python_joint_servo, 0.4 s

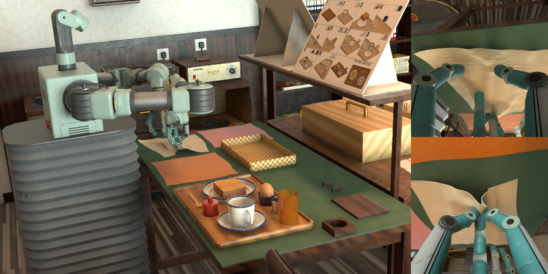R joints 90 27 -93 122 -122 87 110, 400 -17 44, 5 26 -97, -77 62 13, 0, tips 0 -7 148, 7 6 148, -4 3 147. L joints 74 46 -73 124 -124 107 65, 389 146 41, -7 -23 -97, 92 36 -15, 52, tips 0 34 146, 30 -17 146, -29 -17 146. Torso joints 245. Base. Camera -201 -2000 702, 32 90 -30, 93 -36 -6
right.servo_j([1.565, 0.475, -1.620, 2.134, -2.124, 1.518, 1.925])
right.gripper.move(0.000)
right.move_thumb(0.000, -0.007, 0.148)
right.move_index(0.007, 0.006, 0.148)
right.move_middle(-0.004, 0.003, 0.147)
left.servo_j([1.294, 0.801, -1.272, 2.172, -2.158, 1.875, 1.129])
left.gripper.move(0.052)
left.move_thumb(0.000, 0.034, 0.146)
left.move_index(0.030, -0.017, 0.146)
left.move_middle(-0.029, -0.017, 0.146)
torso.move(0.245)
base.move(0.000, 0.000, 0.000)

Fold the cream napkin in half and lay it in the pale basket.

right.move_thumb(0.000, 0.002, 0.144)
right.move_index(-0.003, -0.002, 0.142)
right.move_middle(0.005, -0.003, 0.142)
left.servo_j([1.284, 0.800, -1.262, 2.136, -2.167, 1.839, 1.104])
left.move_index(0.029, -0.017, 0.146)
